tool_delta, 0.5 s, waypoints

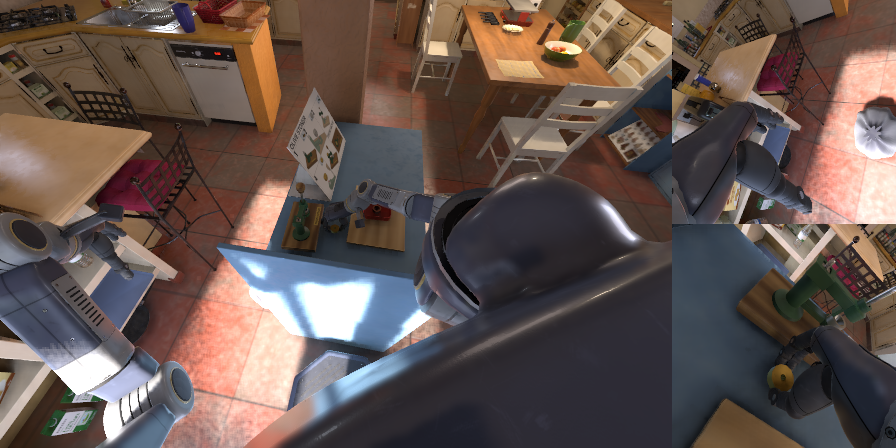R -3 780 509, 0 100 0, -100 0 9, 28, tips 15 26 124, 24 68 125, 6 69 125, -10 40 61, -21 40 55. L -452 454 234, 0 100 0, 58 0 -81, 96, tips 15 12 123, 21 -106 124, 4 -106 125, -13 -107 122, -28 -104 102. Base. Head -36 56. Camera 1663, 0 83 56, 100 0 0

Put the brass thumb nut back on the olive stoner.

R539530412501500476485t502517495i499492498m499490497r500501495l500501497 L500500500500500500500 B500500500 E500500
